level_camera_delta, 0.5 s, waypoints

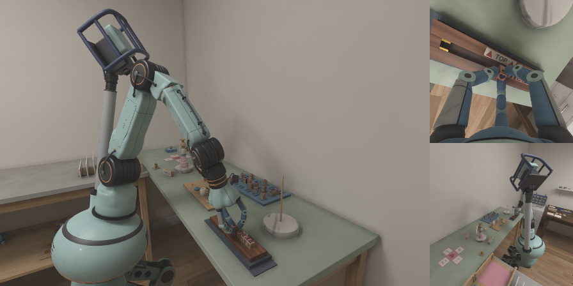R 51 400 607, 30 95 4, 44 -10 -89, 15, tips 0 -14 146, 14 8 146, -14 8 146. Base. Camera 458, 0 22 98, 100 2 0

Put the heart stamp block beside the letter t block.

R504506501488500523485t500501500i496499498m504499499 B500500500
